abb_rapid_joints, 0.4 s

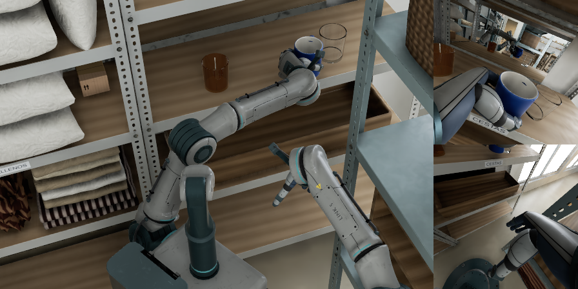R joints 154 47 79 115 102 97 -134, 337 -19 902, -28 32 -91, 96 7 -27, 93, tips 15 -10 122, 21 103 119, 4 105 123, -13 105 119, -28 102 98. L joints 159 -7 10 75 96 65 -45, 702 221 965, 87 7 -50, 5 -100 -6, 71, tips 15 0 123, 21 -87 123, 4 -85 123, -12 -81 119, -28 -82 106. Torso joints 446. Camera -529 -665 2187, 48 50 -72, 68 -73 -5
T_ROB_R: MoveAbsJ [154.3,47.0,78.9,115.3,101.6,96.8,-133.7], vmax, fine, tool0;
T_ROB_R: g_MoveTo 93.1;
T_ROB_R: Set_thumb [14.8,-9.8,122.0];
T_ROB_R: Set_index [21.3,103.4,119.1];
T_ROB_R: Set_middle [3.9,105.1,122.9];
T_ROB_R: Set_ring [-12.6,105.4,119.5];
T_ROB_R: Set_little [-28.4,101.5,98.4];
T_ROB_L: MoveAbsJ [158.5,-6.8,9.7,74.9,95.5,65.4,-45.3], vmax, fine, tool0;
T_ROB_L: g_MoveTo 71.1;
T_ROB_L: Set_thumb [15.3,0.1,123.1];
T_ROB_L: Set_index [20.5,-87.1,122.7];
T_ROB_L: Set_middle [3.7,-84.9,123.0];
T_ROB_L: Set_ring [-12.4,-81.4,119.0];
T_ROB_L: Set_little [-27.6,-81.9,106.4];
Set_torso [446.2];

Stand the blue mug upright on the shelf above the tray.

T_ROB_R: MoveAbsJ [154.4,47.0,78.9,115.2,101.6,96.9,-133.8], vmax, fine, tool0;
T_ROB_R: Set_thumb [14.8,-9.7,122.0];
T_ROB_L: MoveAbsJ [155.3,-3.5,4.5,73.2,93.6,64.5,-43.9], vmax, fine, tool0;
T_ROB_L: g_MoveTo 56.3;
T_ROB_L: Set_thumb [17.2,-28.6,120.1];
T_ROB_L: Set_index [20.9,-70.2,122.8];
T_ROB_L: Set_middle [4.1,-77.8,122.4];
T_ROB_L: Set_ring [-12.1,-77.7,119.2];
T_ROB_L: Set_little [-27.7,-81.3,106.8];
